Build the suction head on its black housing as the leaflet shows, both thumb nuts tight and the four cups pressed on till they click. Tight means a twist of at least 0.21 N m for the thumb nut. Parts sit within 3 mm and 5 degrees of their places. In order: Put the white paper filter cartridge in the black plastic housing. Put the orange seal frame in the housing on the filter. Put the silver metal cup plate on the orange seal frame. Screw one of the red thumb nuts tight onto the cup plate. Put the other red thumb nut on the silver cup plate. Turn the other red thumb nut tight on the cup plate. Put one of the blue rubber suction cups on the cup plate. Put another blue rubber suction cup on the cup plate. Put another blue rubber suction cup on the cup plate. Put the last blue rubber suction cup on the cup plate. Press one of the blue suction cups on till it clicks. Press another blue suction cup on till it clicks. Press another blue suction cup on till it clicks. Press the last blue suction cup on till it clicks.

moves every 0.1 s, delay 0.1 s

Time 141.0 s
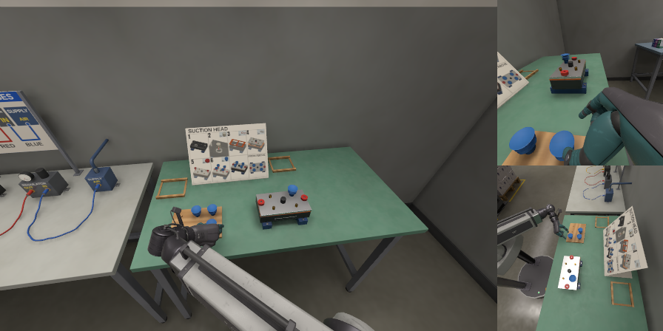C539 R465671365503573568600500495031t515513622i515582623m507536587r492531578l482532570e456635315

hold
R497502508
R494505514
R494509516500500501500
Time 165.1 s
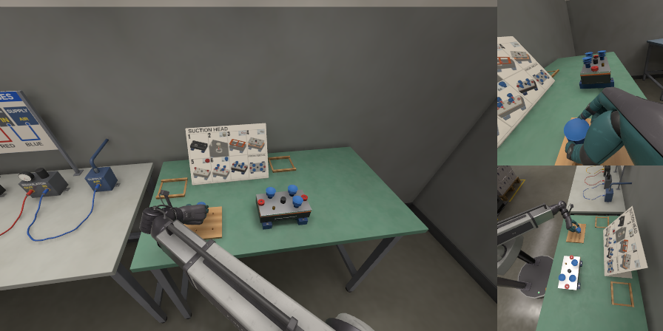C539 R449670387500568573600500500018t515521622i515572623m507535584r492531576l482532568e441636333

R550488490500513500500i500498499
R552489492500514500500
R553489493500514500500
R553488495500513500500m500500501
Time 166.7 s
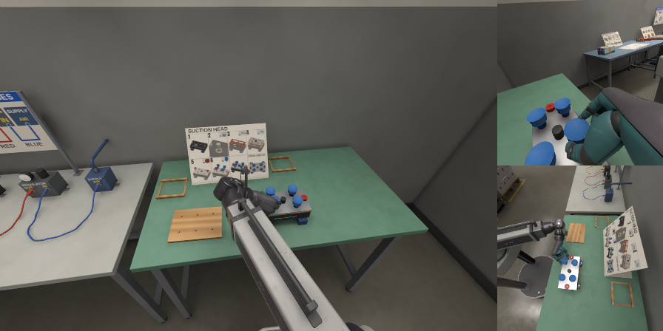C539 R526656384544568558580500440017t515521622i515573623m507535585r491531576l481532569e492625347

hold
hold
R501500501499500500500
R501501500497500499500
R501502500
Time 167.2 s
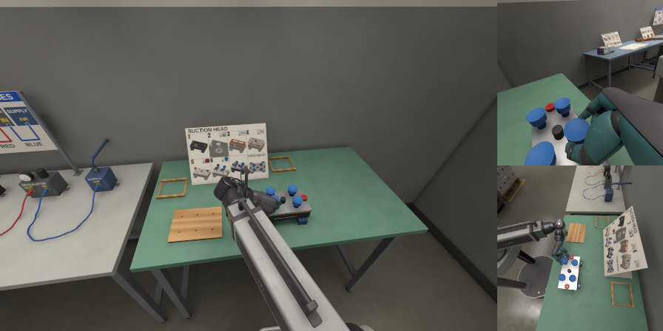C539 R526656384544569558580499440018t515521623i515573623m507535585r491531576l481532569e492625347

R501503501
R501503501
R501504501
R501505501
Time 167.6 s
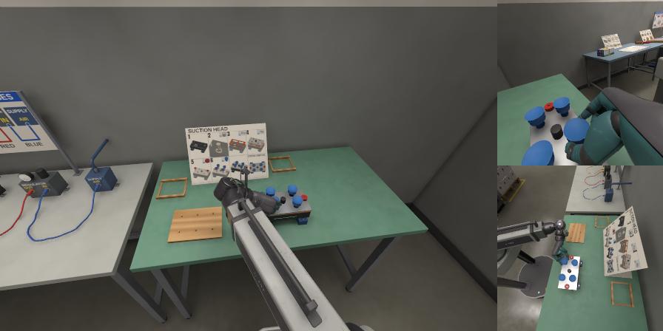C539 R526657384545569557580498440018t515521623i515573623m507535585r491531576l481532569e492626348

R501505501
R501503501
hold
hold
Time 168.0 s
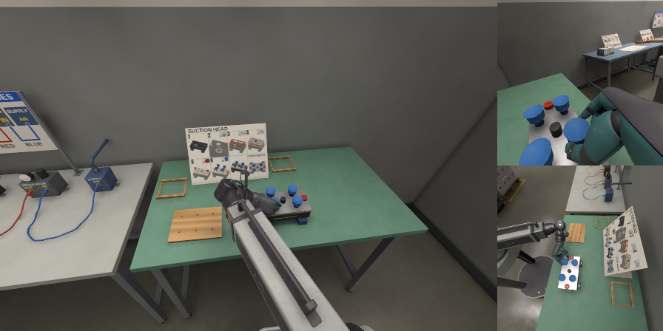C539 R526659384545569557580498440018t515521623i515573623m507535585r491531576l481532569e492627348

R501503501
R501506501t500503500i500498500
Rt500501500i500499500
Rt500500499i500501500
Rt500499500
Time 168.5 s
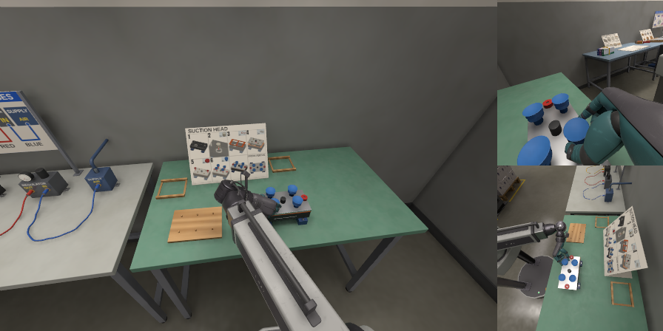C539 R526660384545569557580498440019t515520623i515573623m507535585r491531576l481532569e492628348

Ri500501500
Rt500499500i500501500
Rt500497500i500504500
Rt500494500i500508500r500500501l500500501
Rt500493500i500508500m500501501
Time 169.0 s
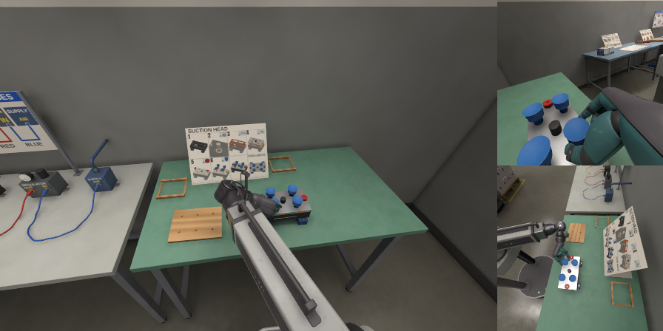C539 R526660384545569557580498440021t514519623i515575623m507535585r491531576l481532569e492628348

Rt500496500i500504500l501501501
Rt501499500m500501501r500501500l501501501
Rt501501499i500499500r500501500
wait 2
R501495501
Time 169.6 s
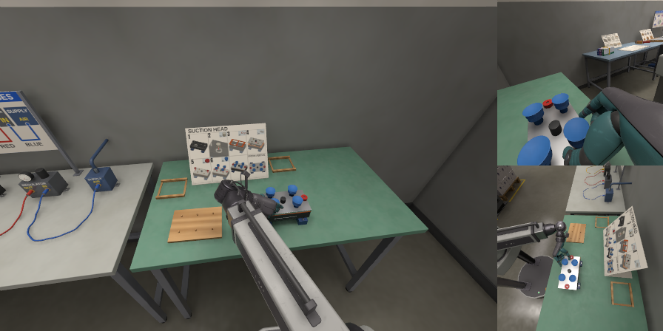C539 R526660384545569557580498440030t515514622i515581623m507536586r491532578l482532570e492628348

R501488501
R501482501
R501480501
R501482501
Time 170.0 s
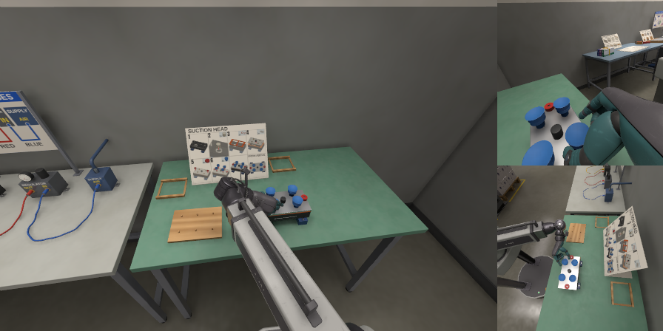C539 R526657384545569557580498440030t515514622i515581623m507536586r491532578l481532570e492624348

R501487501
R501493501
hold
hold
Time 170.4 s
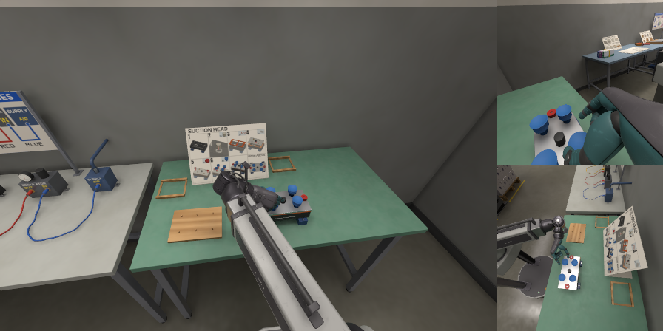C539 R526650384545569557580498440030t515514622i515581623m507536586r491532578l481532570e492620348

hold
Rt504502501i500504500m499500502
Rt528516500i501518497m499508515r500501506l500500502
Rt549538489i505541485m497545536r497523531l497508517
Rt548558471i510550473m496586526r493571537l487536531
Rt520567458m498594497r493596512l482568521
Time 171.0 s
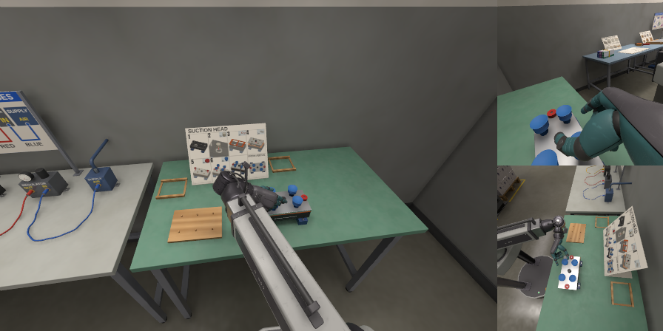C539 R526650384545569557580498440032t545529622i516602619m505549606r490536590l480533576e492620348

Rt489556462i506516486m502562481r495582484l483572496
Rt482533476m502526484l488547484
Rt493510492i500497503m502506495
Rt497494505i495478517m500483511r500499501l498504497
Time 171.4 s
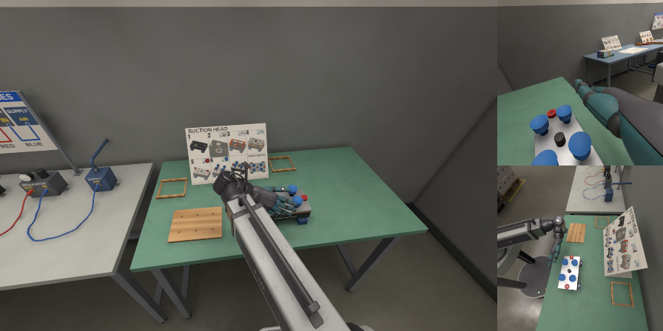C539 R526650384545569557580498440024t560601575i526637596m504642605r483637599l461611590e492620348

Rt494479512i492448526m499439518r502459521l502484511
Rt483466512i493427518m500410498r505414511l509449515
Rt473458502i498437505m502419471r507407482l517430496
Rt473463495i501462496m505455466r507437462l517439474
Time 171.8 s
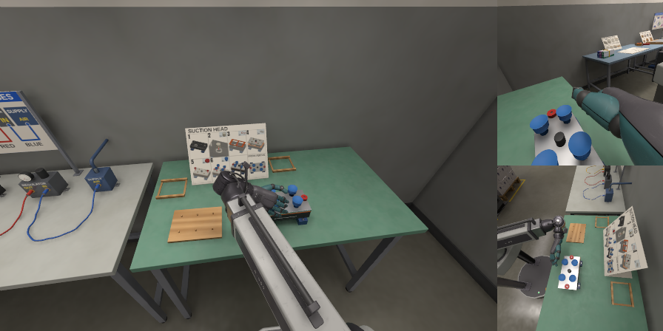C539 R526650384545569557580498440000t550583586i517587623m501582622r484595618l463594600e492620348

Rt481477494i501487497m502486484l519470472
Rt490489497i500495498m500496492l508492486
Rt497497498i500498499m500498496l502497494
R501501501498500502500t498498498i500497499r500499498l500499497
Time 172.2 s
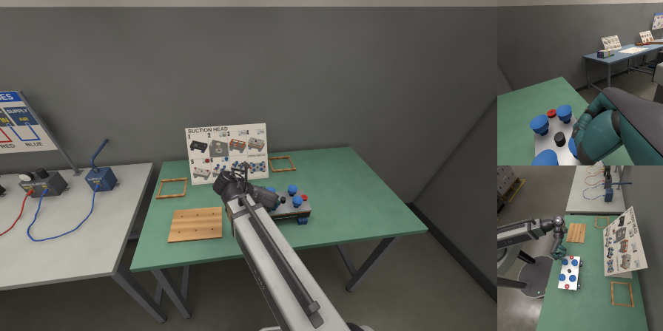C539 R526650384545569557580498440000t523547581i518550619m506538590r491532581l480533575e492620348

R500504501496500504500r500500498l501499498
R500508502494500506500i500499500l501500498
R500512502493500507500
R500514502493500507500i500501500l500500499
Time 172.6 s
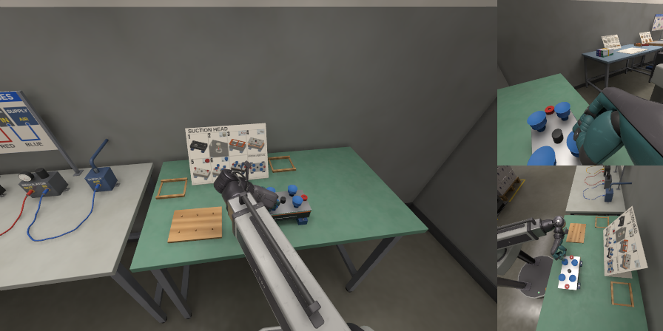C539 R526652384541574553580499440000t522545580i518548618m506536587r491531579l480532572e493619349

R501516501i500502501
R501515501i500501500
R501513501i500501501
R500513502
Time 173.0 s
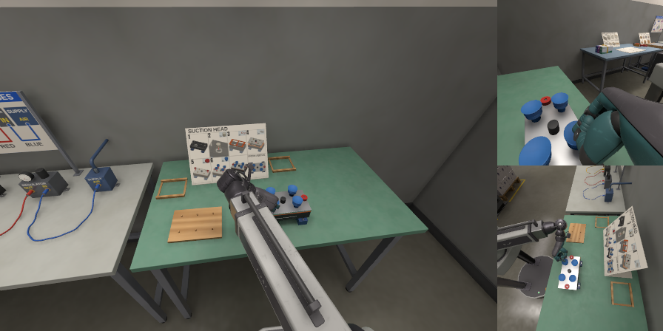C539 R526657384537579549580500439000t522545580i519546618m506536587r491532578l480532571e494621351

Ri499506502
Ri498508503
hold
Ri498509503
R499506504i497510503
R499498505i497511503
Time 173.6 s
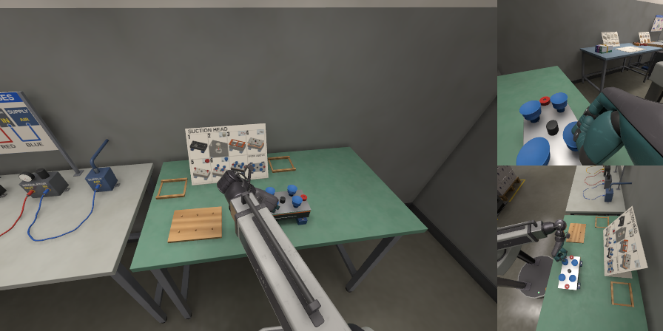C539 R525658384537579549579500439000t522545580i519544617m506536587r491532578l480532571e494622352

R498493513i497511503
R497490526
R497492534i500499500
R496499536i501495499
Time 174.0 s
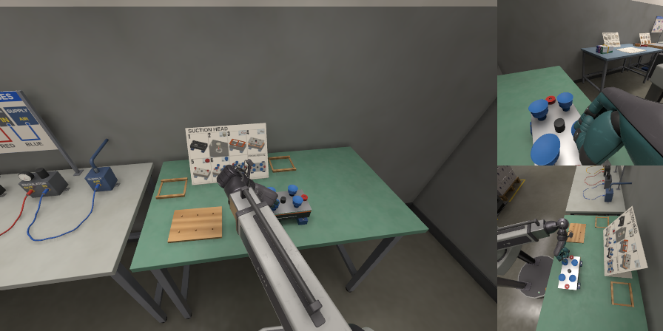C539 R525655389537580548580500440000t522545580i517556621m506536587r491532578l480532571e493619356

R497506528i501495498
R499512515
R501514505i500499500
R501512501i499504502
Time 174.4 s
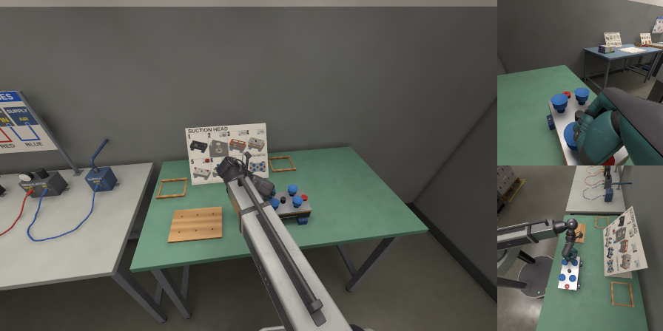C539 R523657400537580548579500439000t522545580i518550619m506536587r491532578l480532571e491620367

R500513502i499504502
Ri499504501
Ri499505502
Ri498506502
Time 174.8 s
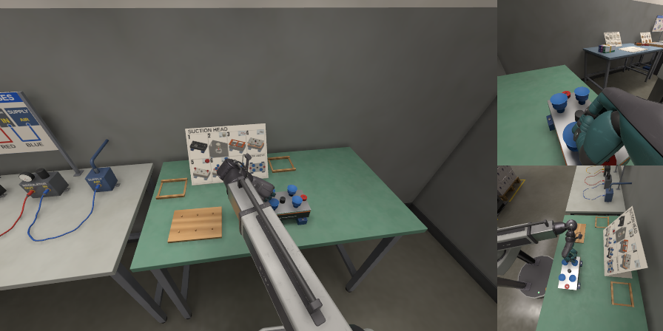C539 R524658400537579549579500439000t522545580i519545617m506536587r491532578l480532571e491622368

Ri498507502
R499507503
R500499503i498508502
R509493504
R524490505i498506502
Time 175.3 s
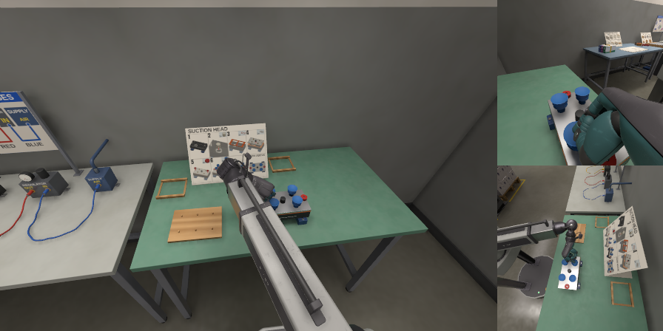C539 R523657401537579548580500440000t522545580i518548619m506536587r491532578l480532571e491621368

R536491504i500499500
R542496505i500497499
R541500506
R537503506500500500500i500498499
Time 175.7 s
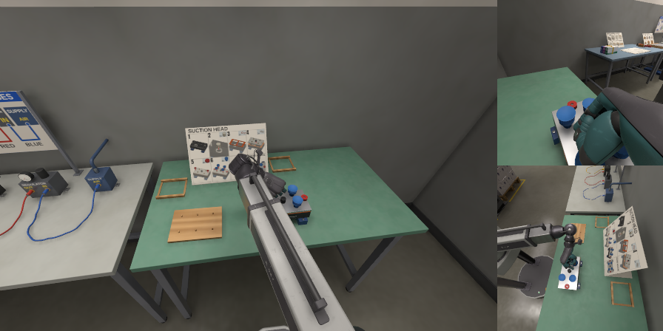C539 R537654402536580548580500440000t522545580i517552620m506536587r491532578l480532571e502618368

R527507504i500499500
R514512502
R504513501
R500512501
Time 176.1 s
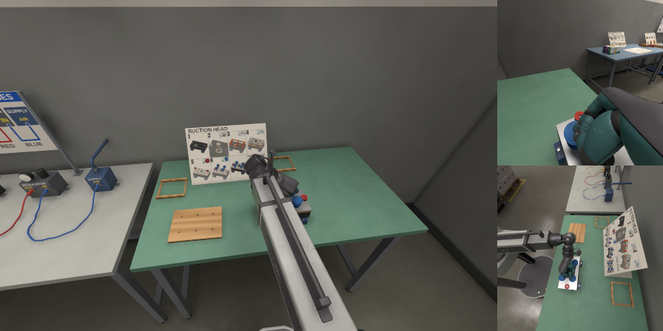C539 R548656403536580548580500440000t522545580i518549619m506536587r491532578l480532571e512620369

R500513502
hold
hold
Ri498508503
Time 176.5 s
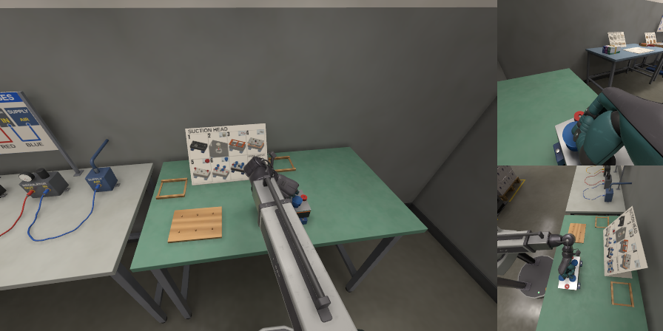C539 R548658403537579549580500440000t522545580i519544617m506536587r491532578l480532571e512622370

Ri498509503
R499506503i498510503
R499498502i498511504
R500492493i498512504
R503490477i498510503
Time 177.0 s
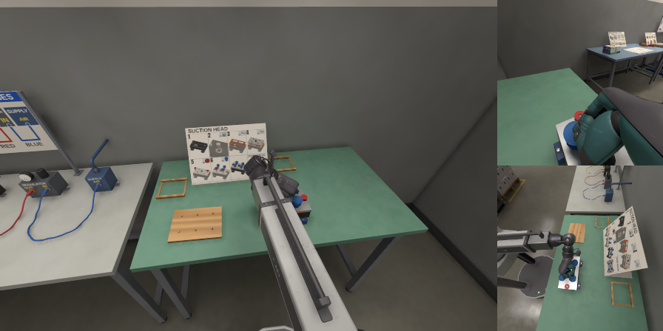C539 R548656403536580548580500440000t522545580i518551620m506536587r491532578l480532571e512621369

R505493466i500499500
R506499464i501495498
R505506473i501494498
R503512487
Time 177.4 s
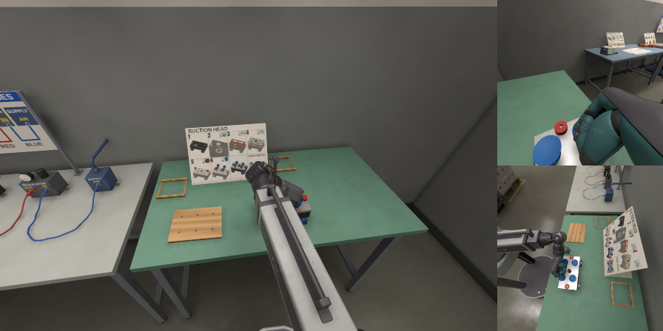C539 R550655389536580549580500440000t522545580i517552620m506536587r491532578l480532571e514618357

R501514497
R500512501i500502501
R500513503i499504502
Ri499504502
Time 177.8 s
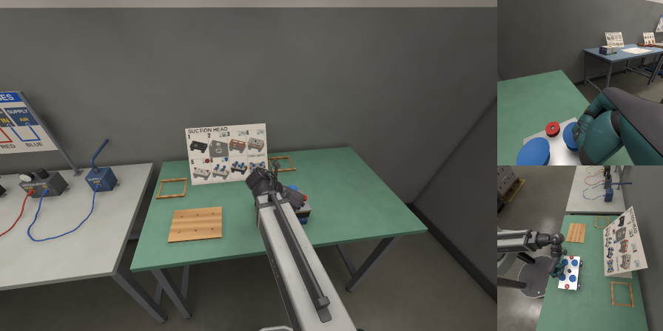C539 R550658387537579549580500440000t522545580i519545617m506536587r491532578l480532571e514622353

Ri499505502
Ri498507502
hold
R499507504
R498499503i498508503
R499486503i498508503
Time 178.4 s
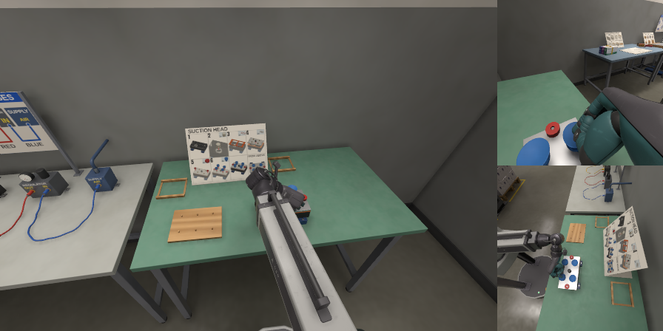C539 R550657387537579549580500440000t522545580i519546618m506536587r491532578l480532571e514622354

R500471502500500500500i498507502
R501461500502500498500i500499500
R500459500505500496500i501497499
R500459500507500494500i501496499
